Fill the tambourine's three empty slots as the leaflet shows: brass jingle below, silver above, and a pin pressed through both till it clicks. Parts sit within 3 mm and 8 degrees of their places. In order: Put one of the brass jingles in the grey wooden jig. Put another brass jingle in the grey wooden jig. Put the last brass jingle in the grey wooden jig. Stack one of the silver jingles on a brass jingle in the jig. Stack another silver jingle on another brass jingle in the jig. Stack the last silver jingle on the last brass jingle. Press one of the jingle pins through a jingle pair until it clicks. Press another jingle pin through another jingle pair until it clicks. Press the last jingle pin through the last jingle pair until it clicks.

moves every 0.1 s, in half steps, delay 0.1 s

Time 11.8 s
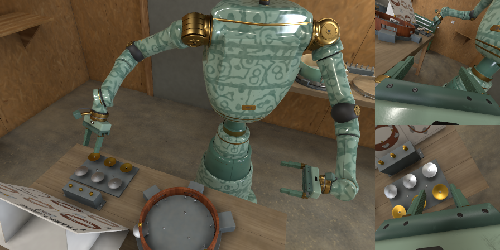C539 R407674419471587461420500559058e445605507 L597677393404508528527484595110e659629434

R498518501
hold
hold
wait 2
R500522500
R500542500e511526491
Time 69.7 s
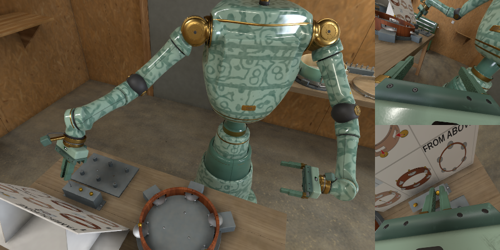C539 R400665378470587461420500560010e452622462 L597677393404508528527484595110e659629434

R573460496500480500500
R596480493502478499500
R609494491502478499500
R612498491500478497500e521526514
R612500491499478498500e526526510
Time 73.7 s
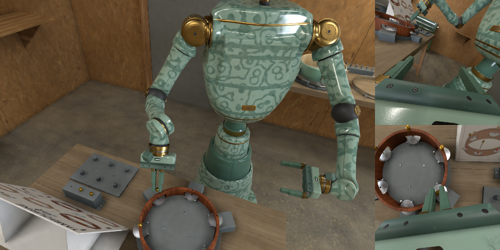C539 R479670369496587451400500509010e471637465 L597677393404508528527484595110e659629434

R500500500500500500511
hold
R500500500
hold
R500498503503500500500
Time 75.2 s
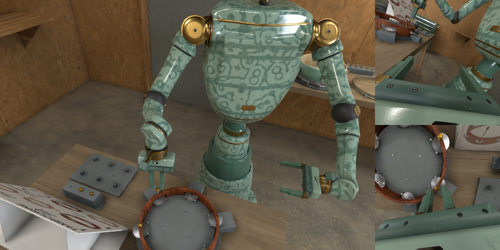C539 R479667370498598479400500509021e471633451 L597677393404508528527484595110e659629434

R498500501500500500478e507504502
hold
hold
hold
R501500502
R501508502
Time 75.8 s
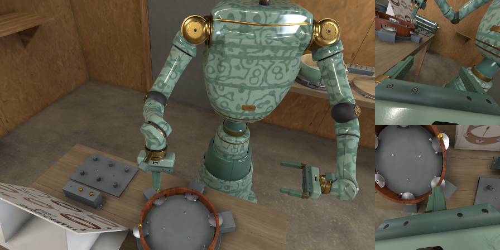C539 R479668370498598479400500509000e472633451 L597677393404508528527484595110e659629434

R500518500
R500524500
R501530502
R500536500
R500534500
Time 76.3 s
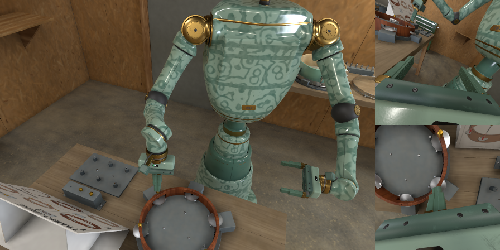C539 R479672370498598478400500509000e472634452 L597677394404508528527484595110e659629434

R498526501
R498516501
R498508501
R500502500
hold
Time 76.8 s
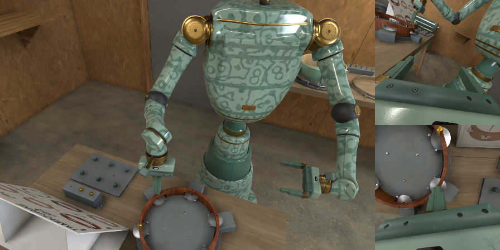C539 R479674370498598479400500509000e472634452 L597677393404508528527484595110e659629434

hold
hold
hold
R498486501498502501532
R491472502497504502500
R461466502494510502500e486496508
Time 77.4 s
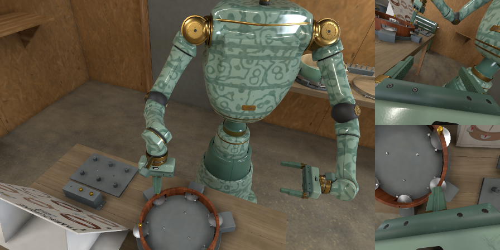C539 R479672370498598478401500510027e472634452 L597677393404508528527484595110e659629434

R428472505491518502500e476492518
R405484505490520503500e468488527
R397492504488520504500e467486529
R395498506488520504500e468488527
R395500506488520504500e471488525
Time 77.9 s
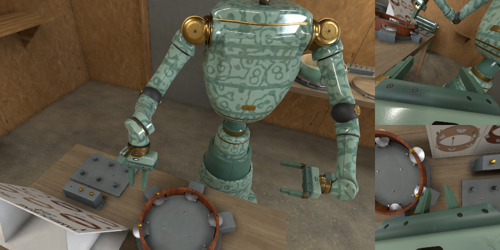C539 R457667371491595470403499526032e464631458 L597677393404508528527484595110e659629434

R394500504488520504500e473486521
R392500505488522504500e478486517
R395504506488522504500e480486513
R398508506489520506500e482488509
R400512505489520506500e485488504
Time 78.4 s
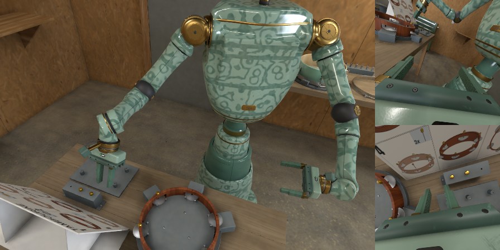C539 R429668373481591463410499544032e458627462 L597677393404508528527484595110e659629434

R407516504489518506500e489488499
R430512504491514505500
R455508504494508502500
R478504502497504502500
hold
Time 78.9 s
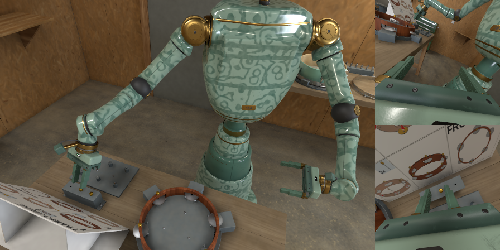C539 R410671374474588460416500555032e455624461 L597677393404508528527484595110e659629434

hold
hold
hold
R500518500
R500536500
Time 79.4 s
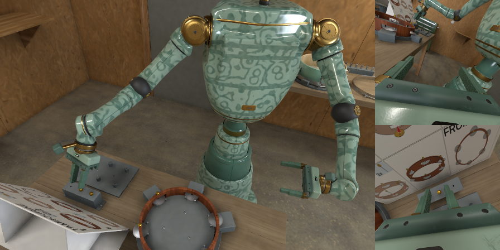C539 R410672374473587460417500555032e456625461 L597677393404508528527484595110e659629434

R500538500
R500528500
R501514502
hold
hold
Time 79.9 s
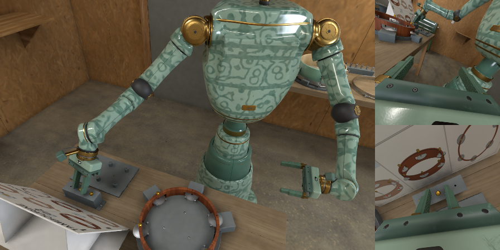C539 R410679374473587460417500555032e457626460 L597677393404508528527484595110e659629434

hold
R498500501500500500468
hold
hold
hold
R500488500
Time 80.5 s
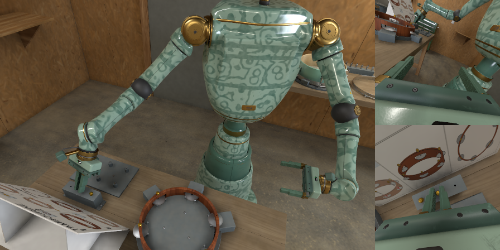C539 R410679374473587460417500555010e457625460 L597677393404508528527484595110e659629434

R500470500
R501450502e494496505
R501432502
R511426501500496500500
R534430501500486500500
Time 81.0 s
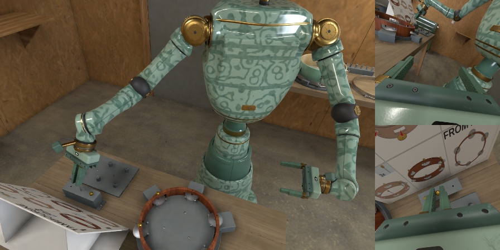C539 R411665374473587459416500554010e454624462 L597677393404508528527484595110e659629434

R565450502502476499500
R596470503502472499500e508514524
R614488503500474500500e518524524
R619496503499474498500e520524520
R619500503500474497500e520522515
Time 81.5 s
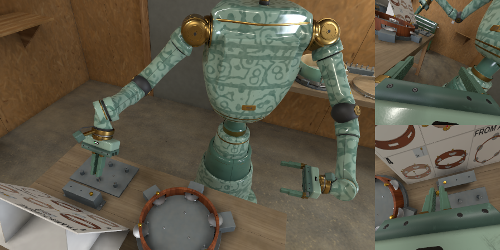C539 R435657374483587454406499534010e456627469 L597677393404508528527484595110e659629434

R621502502500474497500e522520508
R621500502502474499500e521518504
R619500503500476500500e523518500
R619500503500476500500e525520496
R622500504500474497500e527520489
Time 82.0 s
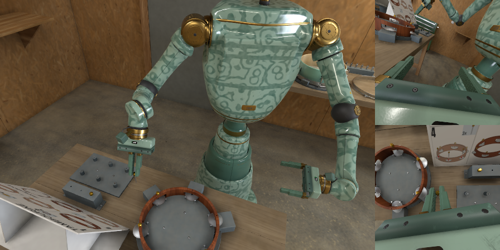C539 R467658375493587452401499512010e463632469 L597677393404508528527484595110e659629434

R619500503500474497500e530518484
R619504503500474500500e535520483
R618508502500476500500e538520480
R614512503502476499500e541520481
R598512502499480498500e538518483
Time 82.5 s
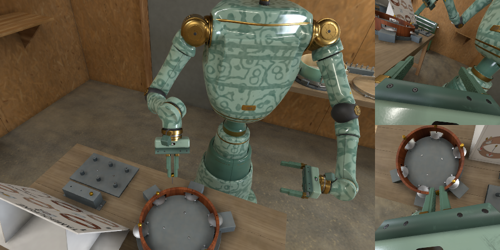C539 R498660375505588452401500489010e472638464 L597677393404508528527484595110e659629434

R571510503499484498500e528512491
R540506502
R516502500500496500500
hold
hold
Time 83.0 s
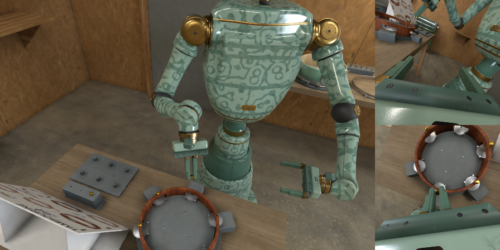C539 R509661375509587452402500482010e476639463 L597677393404508528527484595110e659629434

R505504493
R510508484
R509510488
R502510496
R500512500
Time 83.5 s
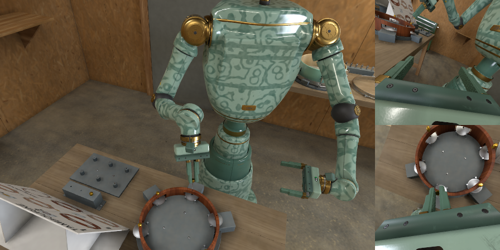C539 R510663373509587452402500482010e478640461 L597677393404508528527484595110e659629434

R500514500
R501520502
R500524503
R498524501
R500522500e506506508
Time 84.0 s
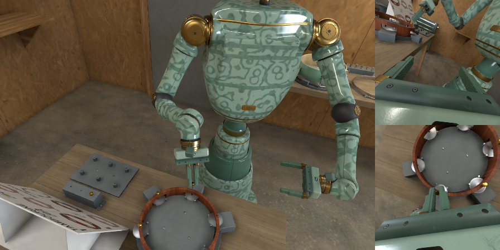C539 R510669373509587452402500482011e477640463 L597677393404508528527484595110e659629434

hold
hold
R498502501
hold
R498502501500500500511
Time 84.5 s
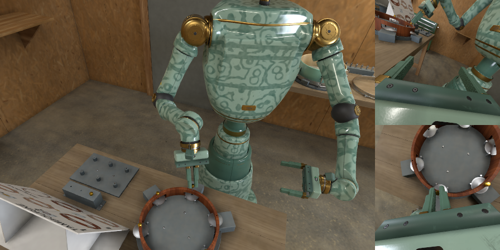C539 R510670373509587452402500482010e478641464 L597677393404508528527484595110e659629434

hold
hold
hold
R501498502503500500500
R500492503517500502500
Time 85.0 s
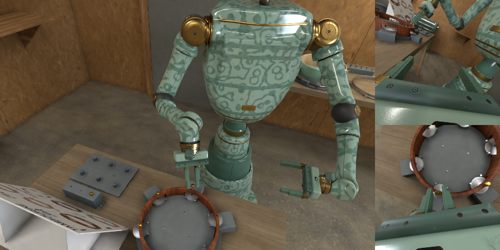C539 R510671373509588453402500482021e478641464 L597677393404508528527484595110e659629434

R499488506532500505500
R498486507539500508500
R498486507537500509500e529488437
R499490506524500504500
hold
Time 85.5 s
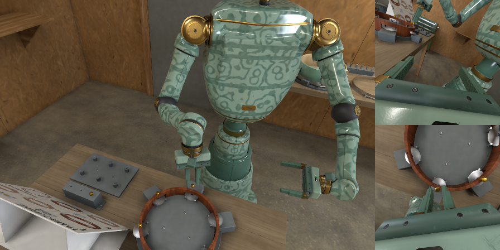C539 R510668375504598479402500482021e483638450 L597677393404508528527484595110e659629434

hold
hold
R500498500501500502478
hold
hold
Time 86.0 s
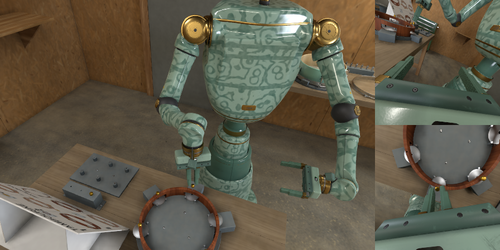C539 R510668375504598480402500482000e484638449 L597677393404508528527484595110e659629434

hold
R500502500
R500508500
R500516500
R498524501
R500530503
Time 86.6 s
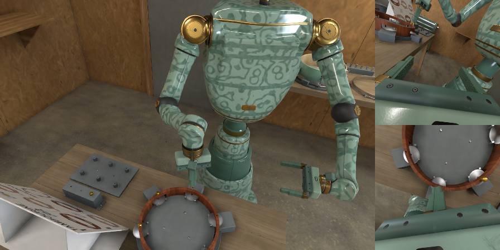C539 R510670375504598479402500482000e483638450 L597677394404508528527484595110e659629434

R498536501500500500500
R500534500
R500524503
hold
R500510503
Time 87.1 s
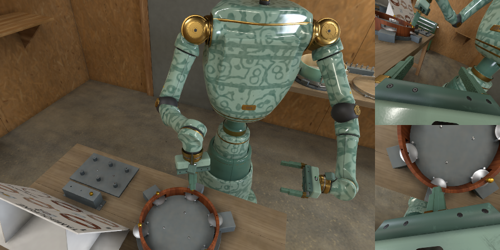C539 R510674375504598479402500482000e483639451 L597677394404508528527484595110e659629434

R500504503
hold
R500502503
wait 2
R497486500500502500532
R487470500497508500500e502500499
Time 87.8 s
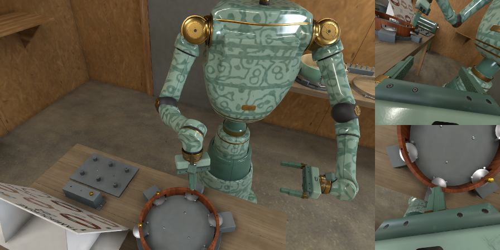C539 R510674375504598479402500482000e483638451 L597677393404508528527484595110e659629434

R453464499493516501500e485498510
R418472496491522502500e464492518
R394484494491524502500e453488524
R388496493491524502500e454488529
R387500495490524503500e457488529
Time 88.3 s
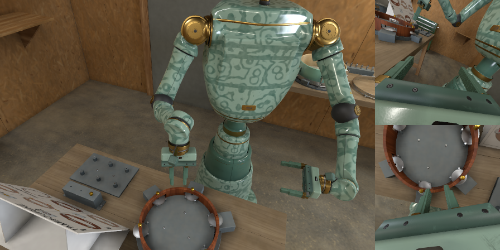C539 R491667374499596473400499499032e474636456 L597677393404508528527484595110e659629434

R388498493488524501500e461486528
R385498493488524501500e464484523
R385500493490524503500e468484520
R385500493490524503500e471484515
R385502493490524503500e473484511
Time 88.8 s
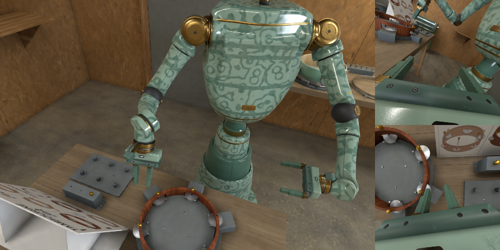C539 R460667372490593465402498522032e465632462 L597677393404508528527484595110e659629434

R387504495490524503500e477486506
R388506493490524503500e481486502
R390512492490524503500e484484495
R395514493490522503500e485484491
R421514496491516502500
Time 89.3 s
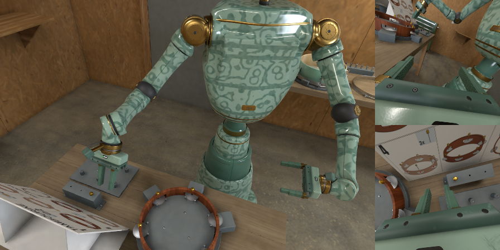C539 R430669370480589460410499543032e459628461 L597677393404508528527484595110e659629434

R449510497494512502500
R476504498
hold
hold
hold
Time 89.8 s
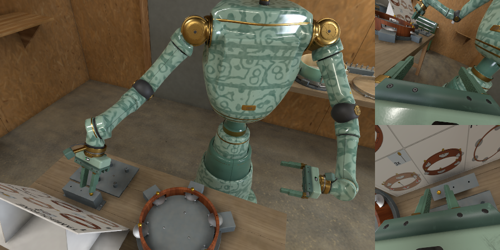C539 R420671370476588458413500549032e458627460 L597677393404508528527484595110e659629434

hold
hold
R503500500
hold
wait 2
R500520500
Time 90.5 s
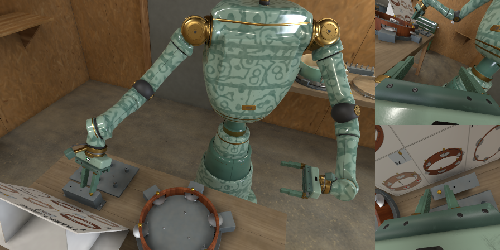C539 R421671370476588458413500549032e458627460 L597677393404508528527484595110e659629434

R498538501
R498538501
R500526500
R500512500
hold
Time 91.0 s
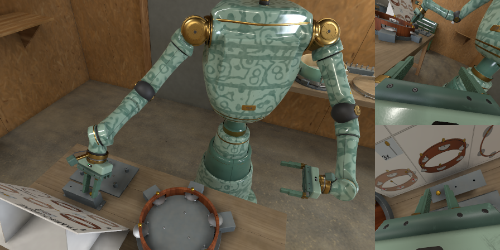C539 R420679370476588458413500549032e460628460 L597677393404508528527484595110e659629434

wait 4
R498498501
hold
hold
hold
R501500502500500500468
hold
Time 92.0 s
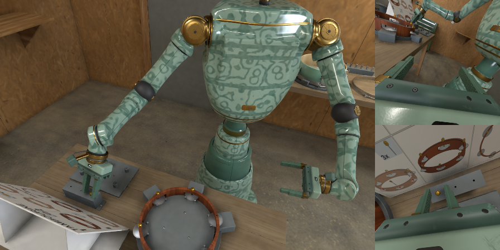C539 R420679370476588458413500549030e460628460 L597677393404508528527484595110e659629434

hold
hold
R500488500
R500470500
R498448501e494496502
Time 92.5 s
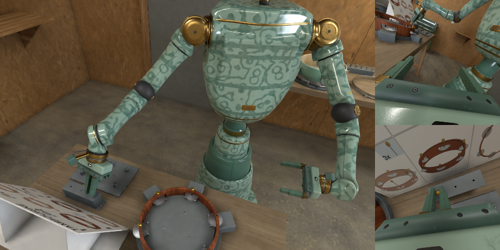C539 R420676370476588458413500549011e459627460 L597677393404508528527484595110e659629434

R500432503
R513428500500494500500
R533432494500484500500
R563448489500478500500
R592470484502474499500e513510497
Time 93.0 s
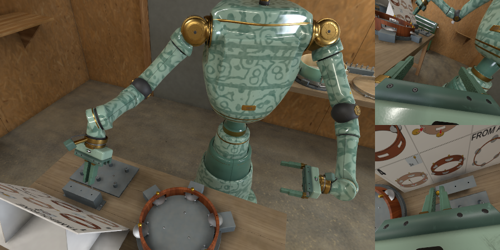C539 R427659369480587456409499540011e456625461 L597677393404508528527484595110e659629434

R610488482500474497500e523520494
R616496480499474498500e525520490
R615500481500474500500e527518486
R615500481500476500500e529516482
R615500481500476497500e531516478
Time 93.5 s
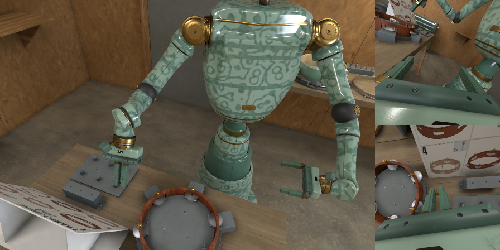C539 R457658363491588453402499518011e463630458 L597677393404508528527484595110e659629434

R618498482499476498500e534516476
R616498483500476500500e537514473
R613498483500476500500e539512469
R615498481500476500500e543512467
R615500481500476500500e544510466
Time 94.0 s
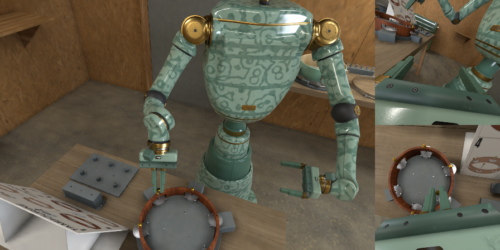C539 R485658359500588452400500498011e471633453 L597677393404508528527484595110e659629434

R613500483499476498500e547508466
R613504483499476498500e550506466
R610508482500476500500e550504466
R608510482500476500500e550502466
R593510486499480498500e543500474
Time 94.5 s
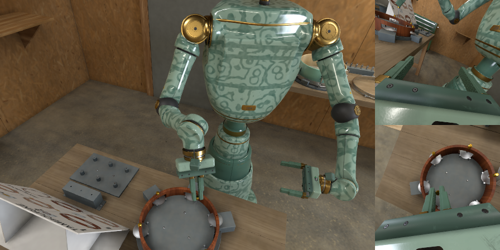C539 R518660353512588454403499474011e487635441 L597677393404508528527484595110e659629434

R567510491499486498500e532500483
R538506496500492500500
hold
hold
hold
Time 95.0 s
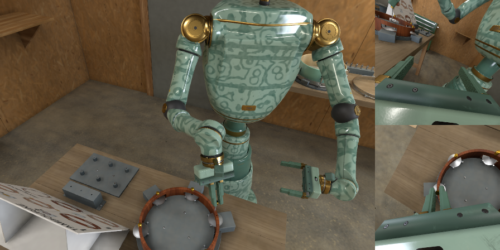C539 R528661351515588455405500467011e492635438 L597677393404508528527484595110e659629434

hold
R507504492
R512510486
R510510490
R503510498
R500512503
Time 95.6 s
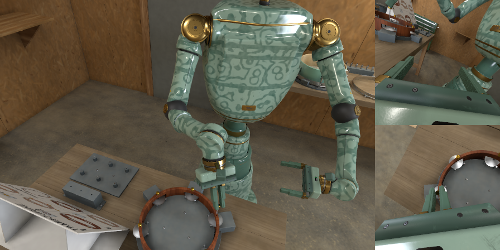C539 R529663349515588455405500468011e493635437 L597677393404508528527484595110e659629434

R500514503
R500520500
R500524500
R498524501
R498520501
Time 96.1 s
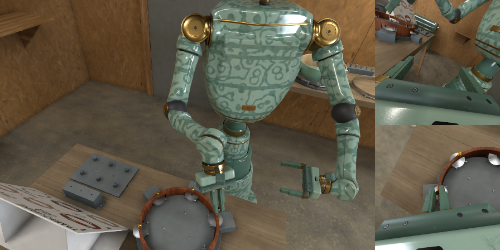C539 R529668349515588455405500468011e492635438 L597677393404508528527484595110e659629434

R498514501
R500508500500500500500
hold
hold
R498502501500500500511
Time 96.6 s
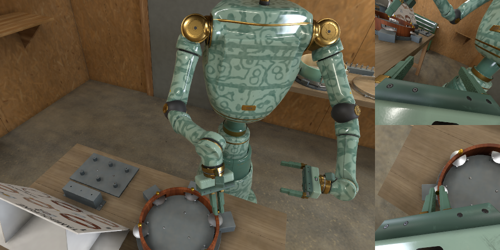C539 R529670349516588454405500467011e492636439 L597677394404508528527484595110e659629434

hold
hold
hold
R500494503510500503500
R498488504523500507500
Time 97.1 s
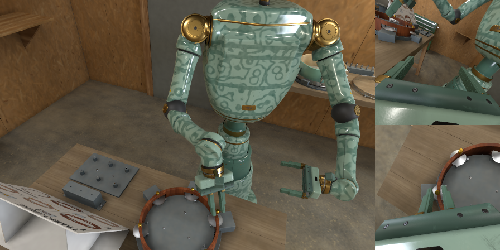C539 R529671350515589457405500467022e493635438 L597677393404508528527484595110e659629434

R499486506534500511500e537474450
R498486507537500514500e545468447
R499488506530500512500
hold
R500498503
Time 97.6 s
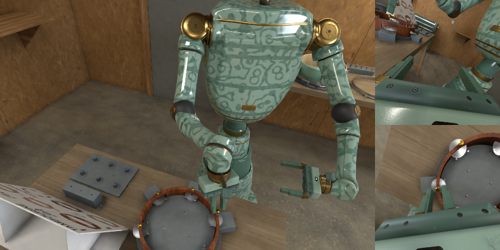C539 R529668351507598480405500467022e500629428 L597677393404508528527484595110e659629434

hold
hold
R500498500500500500478
hold
hold
